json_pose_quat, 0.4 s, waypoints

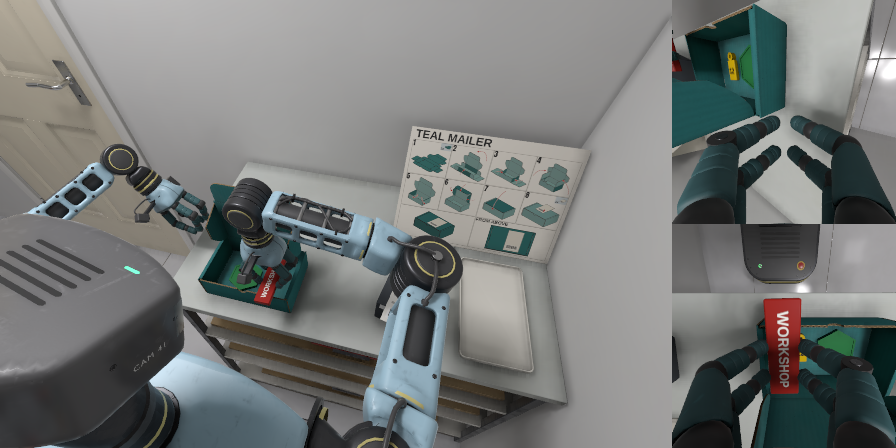R 373 33 917, 0 -2 -100, -1 100 -2, 28, tips 19 -23 130, 19 22 130, -19 22 130, -19 -22 130. L 479 275 893, 1 -58 -82, -1 82 -58, 9, tips 19 14 130, 19 -12 129, -19 -11 129, -19 11 129. Base. Camera 47 -204 1548, 61 17 -78, 25 -97 -1
{"right": {"position": [0.373, 0.033, 0.917], "rotation": [0.003, 0.005, -1.000, 0.008], "gripper": 0.028, "thumb": [0.019, -0.023, 0.130], "index": [0.019, 0.022, 0.130], "middle": [-0.019, 0.022, 0.130], "ring": [-0.019, -0.022, 0.130]}, "left": {"position": [0.479, 0.275, 0.893], "rotation": [0.003, -0.006, 0.953, -0.302], "gripper": 0.009, "thumb": [0.019, 0.014, 0.130], "index": [0.019, -0.012, 0.129], "middle": [-0.019, -0.011, 0.129], "ring": [-0.019, 0.011, 0.129]}, "base": [0.000, 0.000, 0.000]}

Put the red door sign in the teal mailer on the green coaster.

{"right": {"position": [0.420, 0.117, 0.893], "rotation": [-0.001, 0.004, -1.000, 0.003], "gripper": 0.014, "thumb": [0.019, -0.010, 0.126], "index": [0.019, -0.001, 0.121], "middle": [-0.019, 0.000, 0.122], "ring": [-0.019, 0.001, 0.122]}, "left": {"position": [0.479, 0.274, 0.894], "gripper": 0.015, "thumb": [0.019, 0.016, 0.131], "index": [0.019, -0.016, 0.131], "middle": [-0.019, -0.016, 0.131], "ring": [-0.019, 0.015, 0.131]}}
